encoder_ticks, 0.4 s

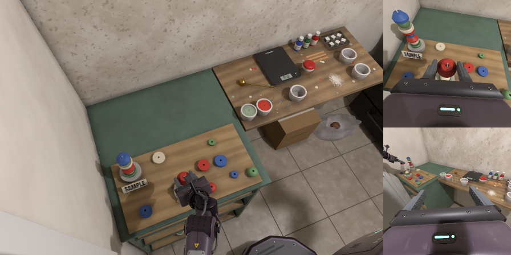R joints 57 127 -111 109 36 56 -102, 313 -479 1127, 79 58 -22, 60 -80 2, 110. L joints 38 83 -59 119 -23 -35 -80, 549 338 1037, 77 2 -63, 2 -100 0, 48. Torso joints 827. Base. Camera 245 452 2033, 42 -20 -88, -42 -91 0
2696,3498,783,3288,2458,2687,893,110,2483,2998,1381,3404,1788,1651,1142,48,827,0,0,2048

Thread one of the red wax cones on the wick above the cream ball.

2696,3499,784,3288,2458,2687,894,110,2483,2939,1236,3325,1971,1654,1033,38,826,0,0,2048
